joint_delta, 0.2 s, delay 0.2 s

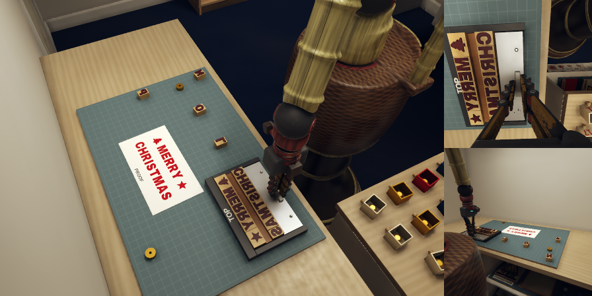R joints -28 13 42 101 -1 23 -57, 445 217 50, 1 0 -100, -100 8 -1, 12. Torso joints 249. Base. Camera 821 562 887, -31 -51 -80, -86 52 0

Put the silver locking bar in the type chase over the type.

R499502501499498498503489 B500500500
